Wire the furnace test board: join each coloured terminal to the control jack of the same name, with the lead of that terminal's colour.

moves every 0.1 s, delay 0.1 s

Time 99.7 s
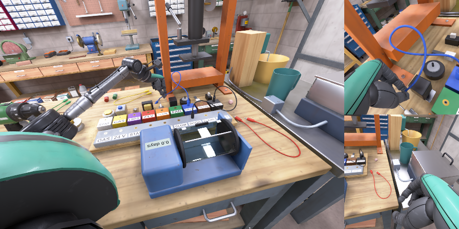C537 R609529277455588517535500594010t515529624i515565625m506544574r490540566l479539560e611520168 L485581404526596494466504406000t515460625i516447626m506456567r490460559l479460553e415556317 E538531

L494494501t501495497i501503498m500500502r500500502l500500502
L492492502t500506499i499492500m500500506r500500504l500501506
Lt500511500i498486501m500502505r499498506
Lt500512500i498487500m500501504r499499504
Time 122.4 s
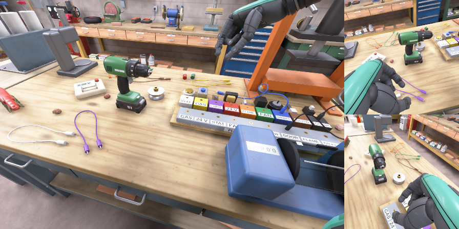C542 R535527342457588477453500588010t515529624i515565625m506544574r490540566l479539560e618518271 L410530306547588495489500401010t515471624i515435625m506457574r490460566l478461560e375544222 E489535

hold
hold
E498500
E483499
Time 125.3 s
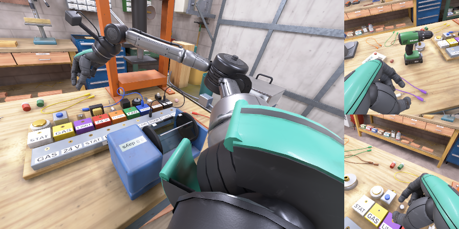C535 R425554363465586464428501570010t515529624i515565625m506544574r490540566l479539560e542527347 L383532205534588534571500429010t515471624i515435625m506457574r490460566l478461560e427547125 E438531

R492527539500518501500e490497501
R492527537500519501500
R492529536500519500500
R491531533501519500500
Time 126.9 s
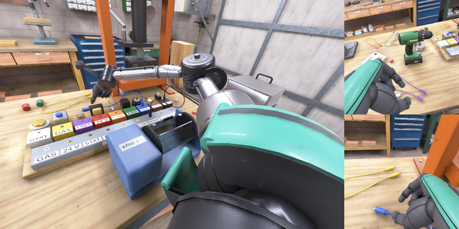C535 R413587394450586493484499599010t515529624i515565625m506544574r490540566l479539560e521528347 L383532205534588534571500429010t515471624i515435625m506457574r490460566l478461560e426547125 E438531

R478508494503503497500
R486512496
R495514498
R500515500
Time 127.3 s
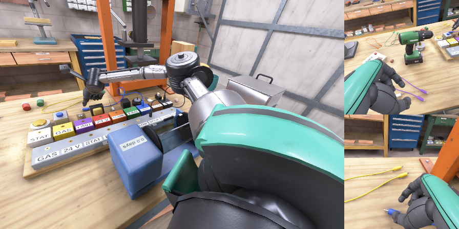C535 R407592393452588496487497599010t515529624i515565625m506544574r490540566l479539560e513529346 L383532205534588534571500429010t515471624i515435625m506457574r490460566l478461560e427547125 E438531

R499515500
R499514500
R499511500
R500509500e496500499
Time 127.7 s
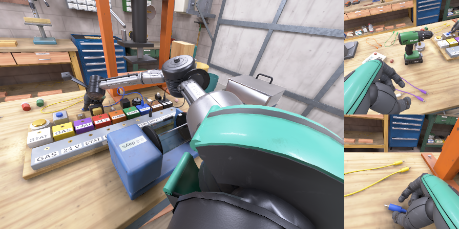C535 R406598393452588496487497599010t515529624i515565625m506544574r490540566l479539560e511532346 L383532205534588534571500429010t515471624i515435625m506457574r490460566l478461560e427547125 E438531

R500507499
hold
R500504500
Rt499498500
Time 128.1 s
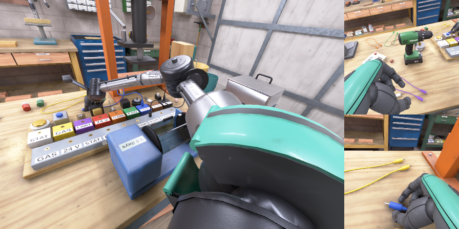C535 R406599393452588496487497599010t516530624i515565625m506544574r490540566l479539560e510531346 L383532205534588534571500429010t515471624i515435625m506457574r490460566l478461560e426547126 E438531

hold
Rt499501500i500498500
R500504500t499503500i500496500
hold
R500505501t499503500i500496500
Rt499503500i501496500
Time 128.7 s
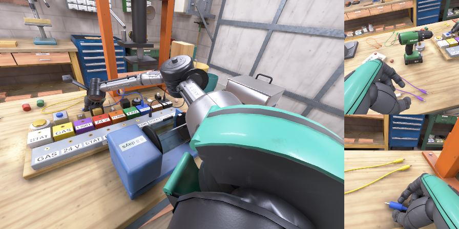C535 R406599393452588496487497599006t516532624i515561625m506544574r490540566l479539560e510531346 L383532205534588534571500429010t515471624i515435625m506457574r490460566l478461560e426547126 E438531

Rt499503500i501496500
Rt498503500i500497500
Rt498502500i500497499
Rt499506498i501493497m500500498r500500498l500501498
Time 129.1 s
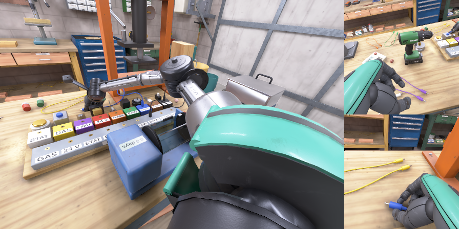C535 R406599393452587496487497599003t517533624i516559626m506544574r490540566l479539560e510532346 L383532205534588534571500429010t515471624i515435625m506457574r490460566l478461560e426547126 E438531

Rt499510497i502489496m500500497r500500497l500500497
R500503501m500500497r500500497l501500497
R500498501m500500497r500500497l501501497
R500493501t499510497m500500497r500500497l501501498
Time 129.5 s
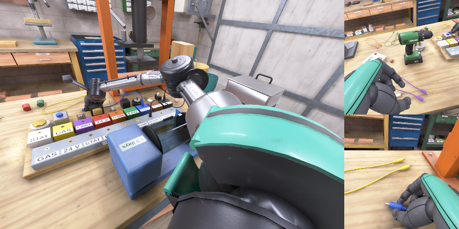C535 R406599393452588496487497599002t516534624i516557625m506544571r490540563l479539556e510531346 L383532205534588534571500429010t515471624i515435625m506457574r490460566l478461560e427547125 E438531

R500487500t500509497i501492497m500500497r500500497l500500498
R500485499t500505499i500495499m500500497r500500497l500500498
R500485500t500504499i500497499m500500497r500501498
R500487500l500501499
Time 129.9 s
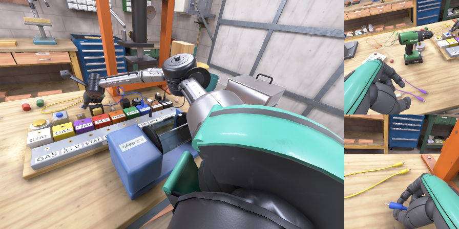C535 R406594393452588496487497599003t516533624i516558625m507544568r490540559l479540554e511530346 L383532205534588534571500429010t515471624i515435625m506457574r490460566l478461560e427547125 E438531

R500493500t501504499l500501500
hold
hold
R501499500
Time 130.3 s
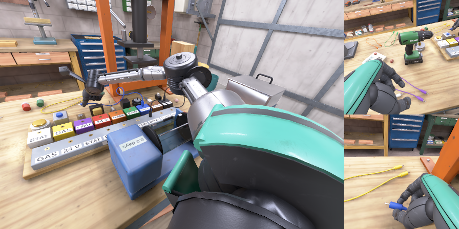C535 R406591393452588496487497599003t516533624i516558625m507544566r490541559l479541553e512529346 L383532205534588534571500429010t515471624i515435625m506457574r490460566l478461560e427547125 E438531

R500498501
R496490507501500496500
R491480513501499492500
R490467518502499488500t501505499i501495499m500500501
